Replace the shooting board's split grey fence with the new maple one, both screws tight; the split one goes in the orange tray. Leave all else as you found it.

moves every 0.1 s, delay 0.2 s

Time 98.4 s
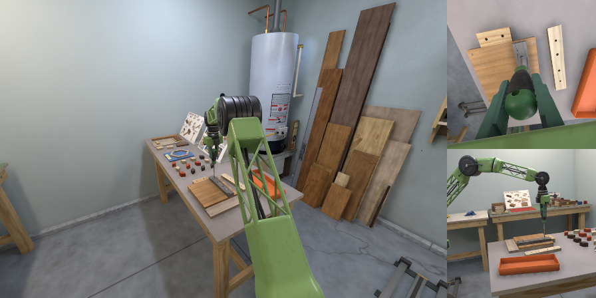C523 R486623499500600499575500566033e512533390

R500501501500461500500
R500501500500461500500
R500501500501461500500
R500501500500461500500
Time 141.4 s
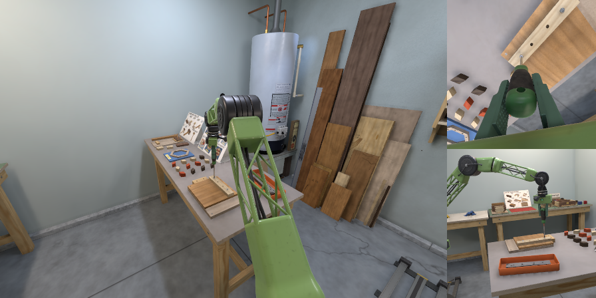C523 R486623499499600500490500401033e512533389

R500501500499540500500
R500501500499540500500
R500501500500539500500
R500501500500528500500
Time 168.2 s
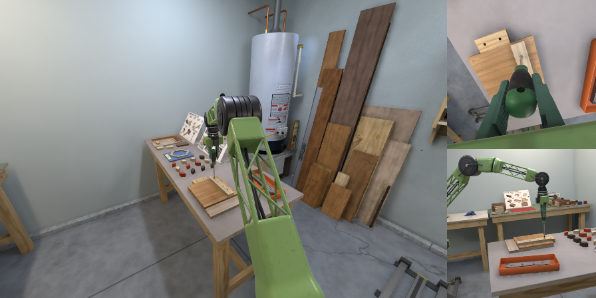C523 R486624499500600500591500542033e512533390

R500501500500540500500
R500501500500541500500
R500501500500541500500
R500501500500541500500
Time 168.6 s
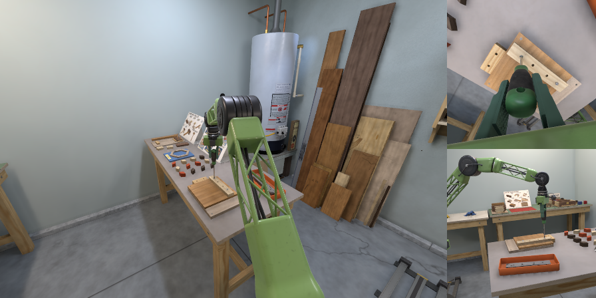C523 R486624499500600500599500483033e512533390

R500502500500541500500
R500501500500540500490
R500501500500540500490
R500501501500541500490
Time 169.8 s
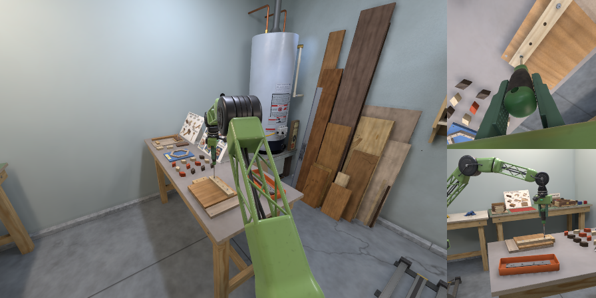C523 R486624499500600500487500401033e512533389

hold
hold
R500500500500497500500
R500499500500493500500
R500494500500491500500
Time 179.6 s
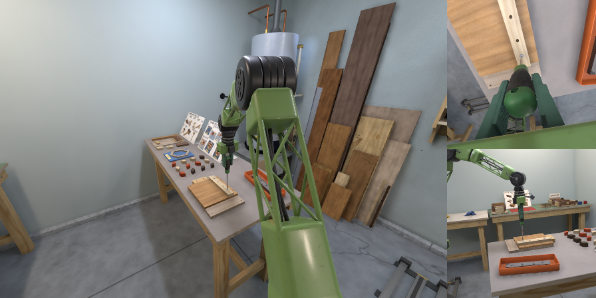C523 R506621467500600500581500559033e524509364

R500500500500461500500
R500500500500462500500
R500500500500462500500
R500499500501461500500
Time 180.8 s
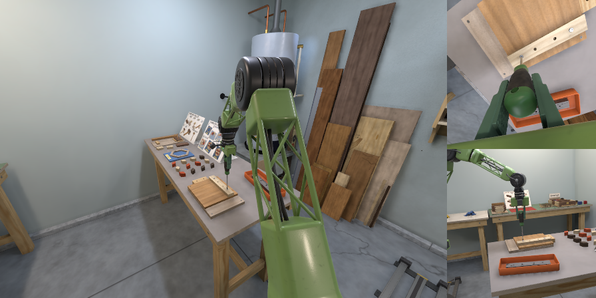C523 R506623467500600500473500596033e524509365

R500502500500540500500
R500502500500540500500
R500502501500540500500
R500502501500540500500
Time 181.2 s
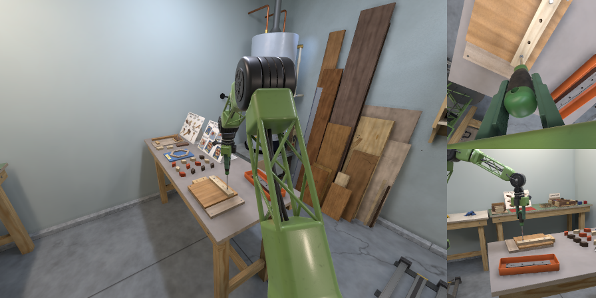C523 R506623467500600500533500594033e524509365

R500502500500540500500
R500502500500540500500
R500502500500540500500
R500502500500540500500
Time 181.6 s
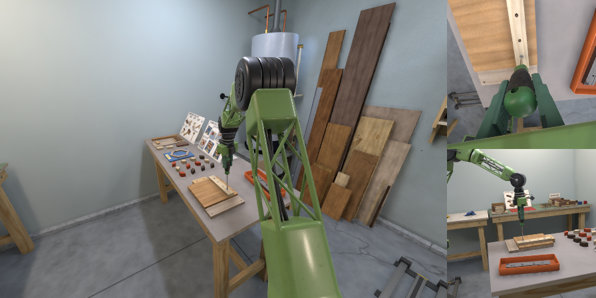C523 R506623467500600500581500559033e524509365

R500502500500540500500
R500502501500540500500
R500502501500540500500
R500502500500540500500
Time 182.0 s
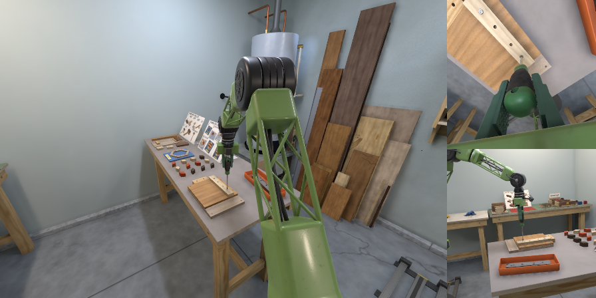C523 R506623467500600500600500502033e524509365

R500502500500540500500
R500502500500540500500
R500502500500540500500
R500502500500540500500
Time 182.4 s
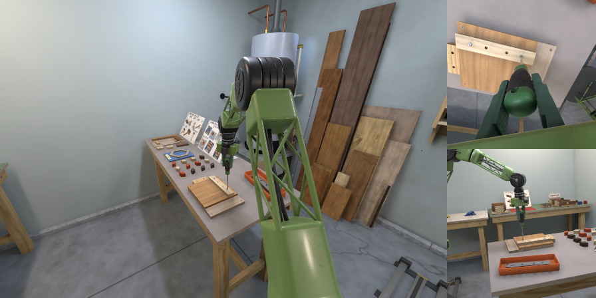C523 R506623467500600500583500445033e524509365

R500502500500540500500
R500502500500540500500
R500502500500540500500
R500502500499541500500
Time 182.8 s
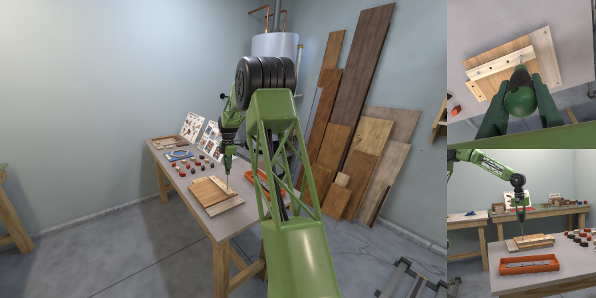C523 R506623467500600500537500407033e524509365

R500502500500541500500
R500502500500540500500
R500502500500540500500
R500502500499540500500
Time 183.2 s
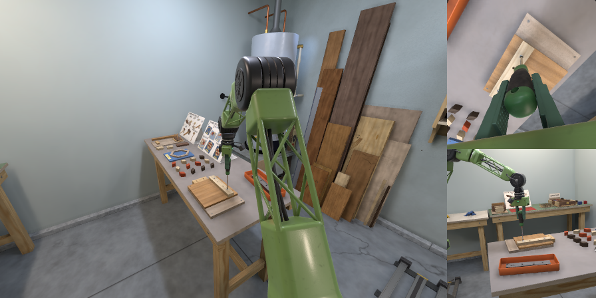C523 R506623467500600501476500403033e524509365

R500502500500540500500
R500502500500540500500
R500502500500540500500
R500502500500529500500
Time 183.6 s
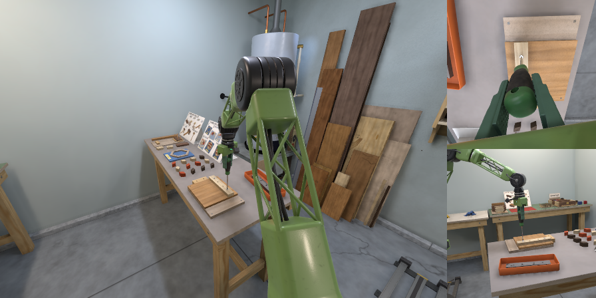C523 R506623467500600501425500434033e524509365

R500502500500513500500
hold
hold
hold
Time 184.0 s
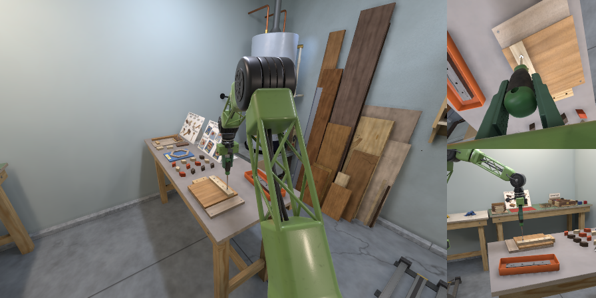C523 R506623467500600500407500462033e524509365

R500498500500499500500
R500494500500494500500
R500494500500481500500
R500498500500468500500
R500500500500462500500
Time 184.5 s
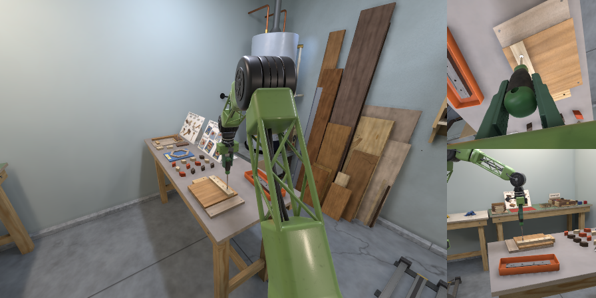C523 R506622467500600500411500455033e524509364

R500500500500461500500
R500500500500461500500
R500500500500462500500
R500499500500462500500
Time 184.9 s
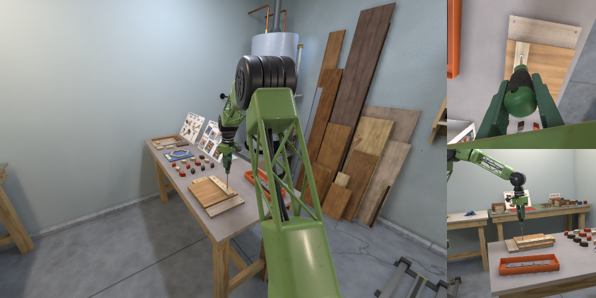C523 R506622467500600500450500413033e524508364

R500499500500461500500
R500500500500461500500
R500500500500461500500
R500500500500461500500
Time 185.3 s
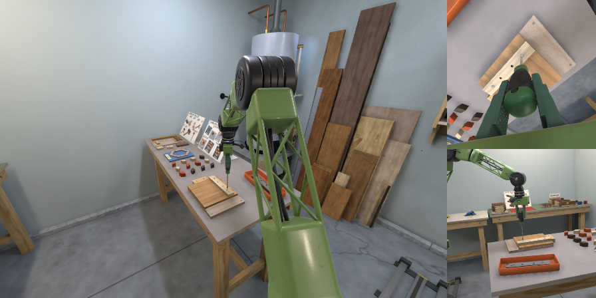C523 R506622467500600500508500400033e524508364

R500500500500461500500
R500500500500461500500
R500500500500461500500
R500500500500461500500
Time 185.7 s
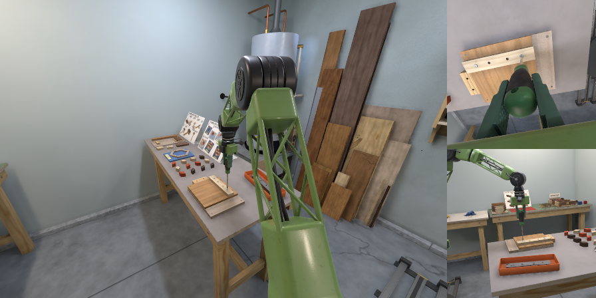C523 R506622467500600500563500423033e524509364

R500499500500462500500
R500500500500462500500
R500500500500461500500
R500500500500461499500
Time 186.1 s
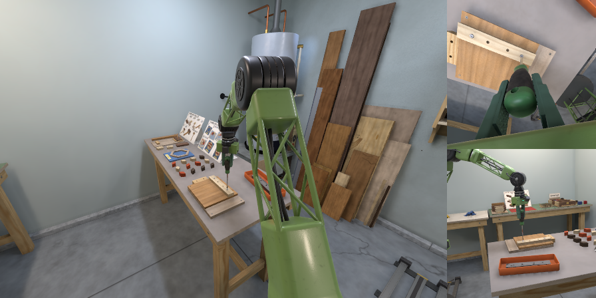C523 R506622467500600500596500472033e524509364

R500499500500461499500
R500500500500461500500
R500500500500461500500
R500500500500461500500
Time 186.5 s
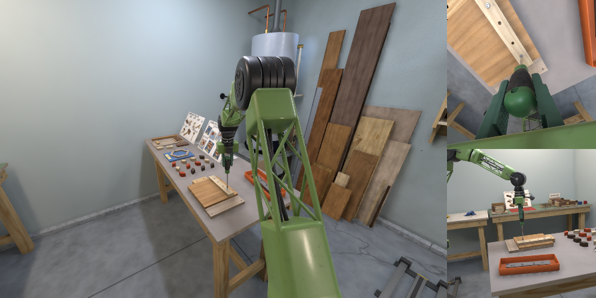C523 R506622467500600500595500532033e524509364

R500499500500461500500
R500499500500461500500
R500500500500461500500
R500500500500462500500
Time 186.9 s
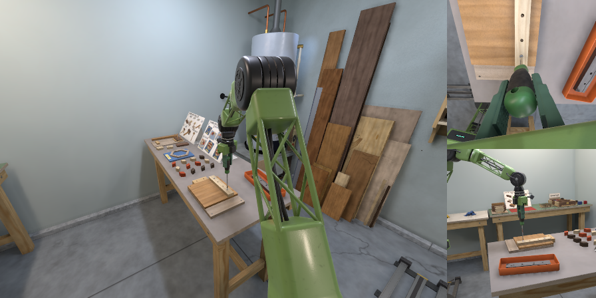C523 R506622467500600500560500580033e524509364

R500500500500462500500
R500500500500461500500
R500500500500461500500
R500500500500462500500
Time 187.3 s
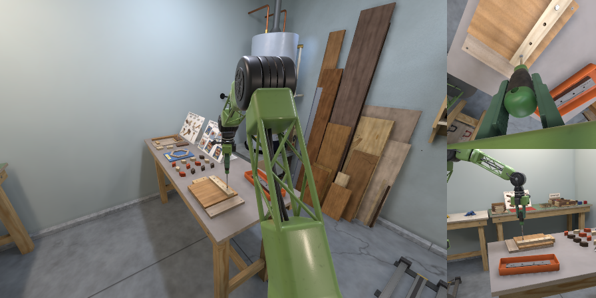C523 R506622467500600500504500600033e524509364

R500502500500475500500
R500506500
R500506500500512500500
R500502500500529500500
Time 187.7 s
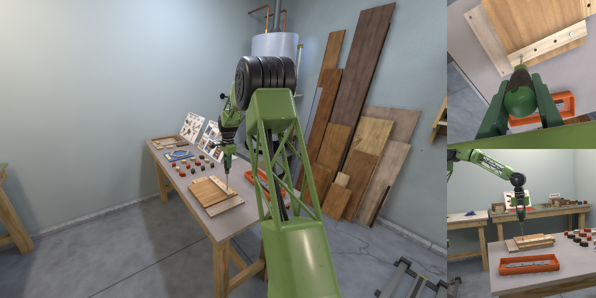C523 R506623467500600500460500592033e524509365

R500502500500537500500
R500502500500540500500
R500502500500540500500
R500502500500540500500
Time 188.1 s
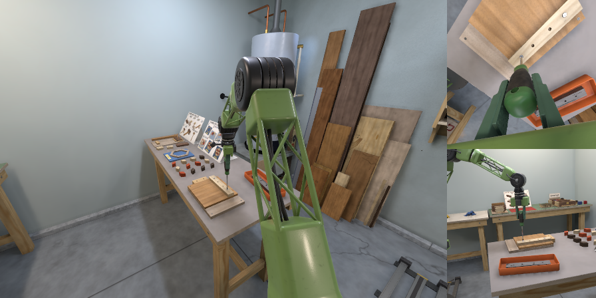C523 R506623467500600500503500600033e524509365

R500502500500540500500
R500502500500540500500
R500502500500540500500
R500502500500540500500
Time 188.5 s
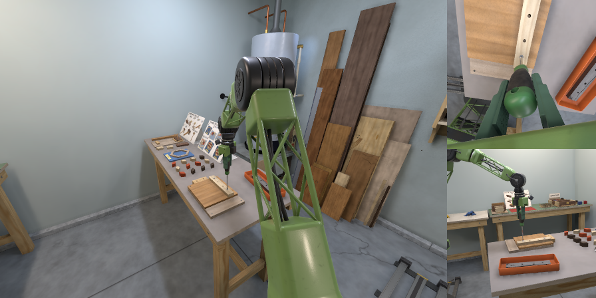C523 R506623467500600500559500581033e524509365

R500502500500540500500
R500502500500540500500
R500502500500540500500
R500502501500540500500
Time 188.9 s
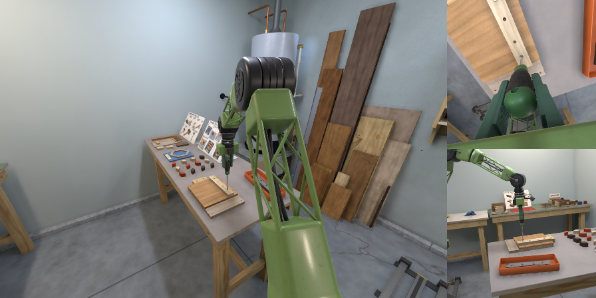C523 R506624467500600500595500532033e524509365

R500502501500540500500
R500502500500540500500
R500502500500540500500
R500502500500540500500
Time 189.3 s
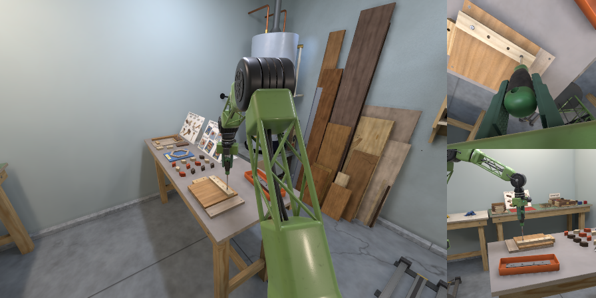C523 R506624467500600500596500472033e524509365

R500501500500540500500
R500502500500540500500
R500502500500540500500
R500502500500540500500
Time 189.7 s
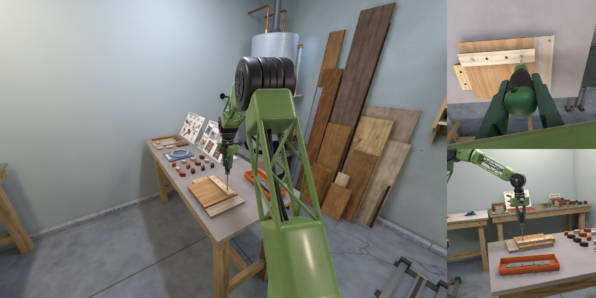C523 R506624467500600500563500422033e524509365

R500502500500540500500
R500502500500540500500
R500502500500540500500
R500502500500540500500
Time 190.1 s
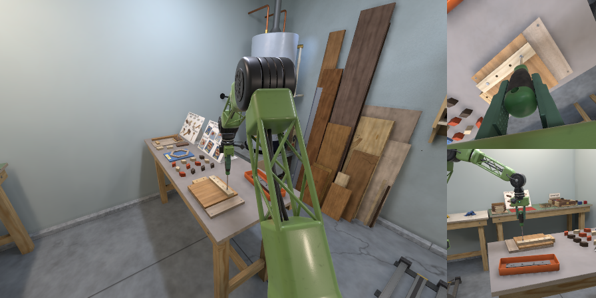C523 R506624467500600500507500400033e524509365

R500502500500540500500
R500502500500539500500
R500502500500539500500
R500502500500540500500
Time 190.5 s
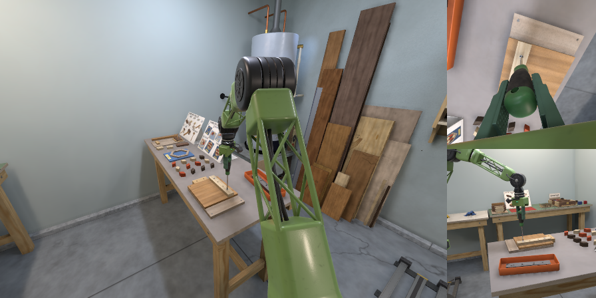C523 R506624467500600500448500414033e524509365

R500502500500540500500
R500502500500529500500
R500502500500513500500
hold
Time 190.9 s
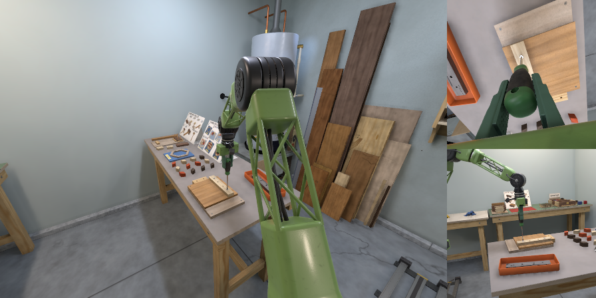C523 R506624467500600501410500457033e524509365

hold
R500498500500498500500
R500494500500494500500
R500494500500481500500
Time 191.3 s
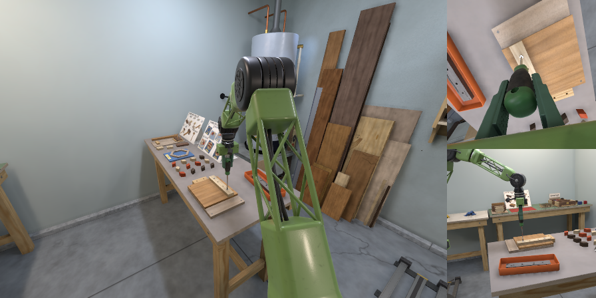C523 R506624467500600500407500462033e524509365

R500498500500468500500
R500500500500462500500
R500500500500461500500
R500500500500461500500
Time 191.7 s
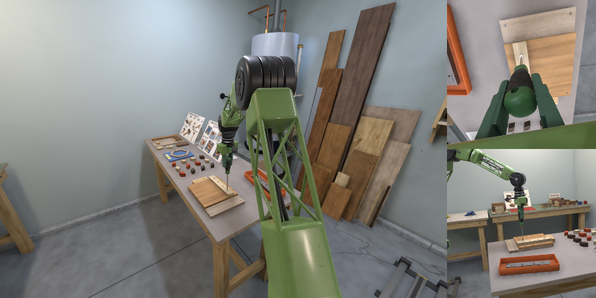C523 R506622467500600500426500432033e524508364

R500500500500461500500
R500499500500461500500
R500499500500462500500
R500500500500462500500
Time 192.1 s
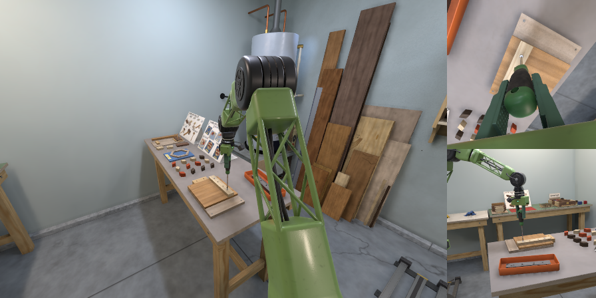C523 R506622467500600500478500402033e524509364

R500500500500461500500
R500500500500461500500
R500500500500461500500
R500500500500461500500
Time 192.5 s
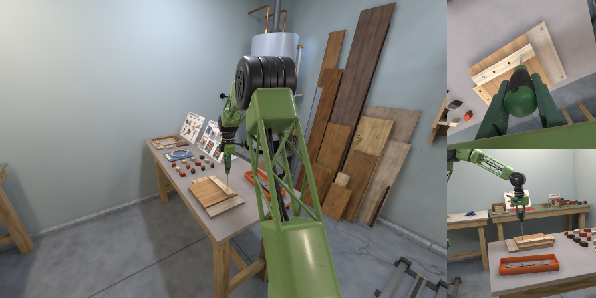C523 R506622467500600500537500407033e524509364

R500500500500461500500
R500500500500461500500
R500499500500461500500
R500499500500461499500
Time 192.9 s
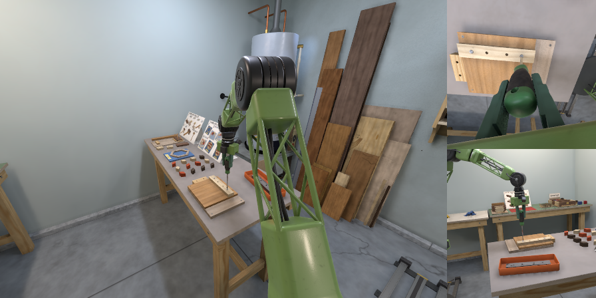C523 R506622467500600500584500445033e524509364

R500500500500461499500
R500500500500462500500
R500500500500462500500
R500500500500461500500
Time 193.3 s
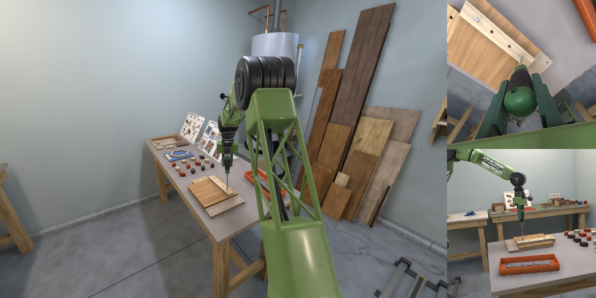C523 R506622467500600500600500502033e524509364

R500500500500461500500
R500500500500461500500
R500499500500461500500
R500499500500461500500
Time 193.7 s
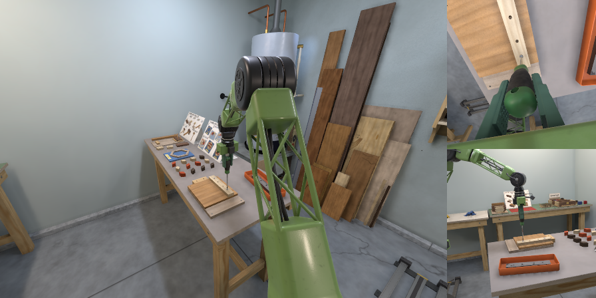C523 R506622467500600500581500559033e524509364

R500500500500461500500
R500500500500461500500
R500500500500461500500
R500500500500462500500
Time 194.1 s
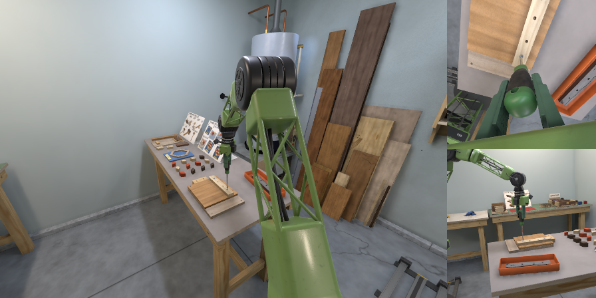C523 R506622467500600500533500594033e524509364

R500500500500462500500
R500500500500462500500
R500502500500474500500
R500506500500492500500
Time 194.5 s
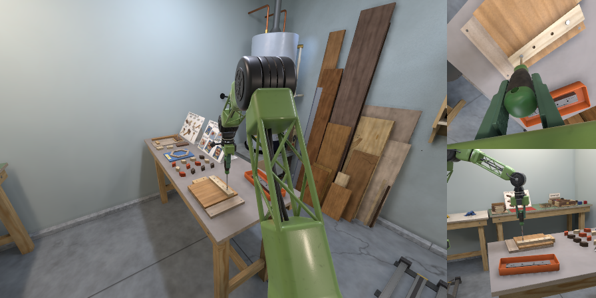C523 R506622467500600500474500597033e524509365

R500506500500512500500
R500502500500529500500
R500502500500538500500
R500501500500540500500
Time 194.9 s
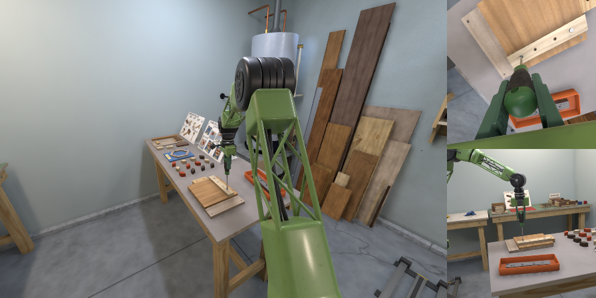C523 R506624467500600500473500596033e524509365

R500501500500540500500
R500501500500540500500
R500501500500539500500
R500502500500539500500
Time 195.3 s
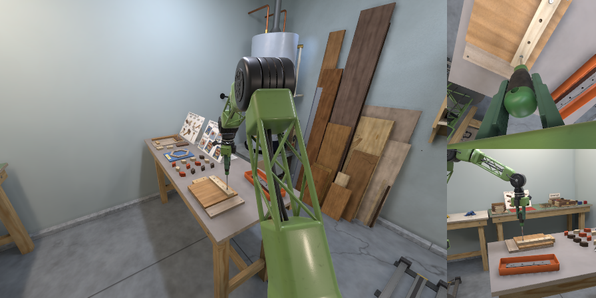C523 R506624467500600500533500594033e524509365

R500502500500540500500
R500502500500540500500
R500502500500539500500
R500502500500539500500
